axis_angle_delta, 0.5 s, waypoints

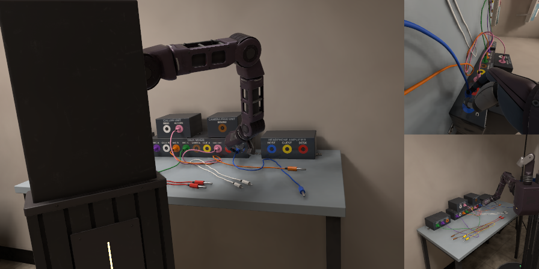R 296 -567 43, 53 -55 -64, 72 69 0, 3, tips 13 28 104, 13 50 105, 6 38 53, -9 36 47, -18 35 43. Base. Camera -804 58 363, 90 -39 -19, -41 -91 -8

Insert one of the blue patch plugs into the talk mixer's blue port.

position: 0.9 -0.9 0.0; gripper: 0.0; thumb: 0.3 2.2 -0.9; index: 0.4 -2.2 -1.0; middle: 0.0 0.0 0.0; ring: 0.0 0.0 0.0; little: 0.1 -0.1 0.0
base: 0.0 0.0 0.0
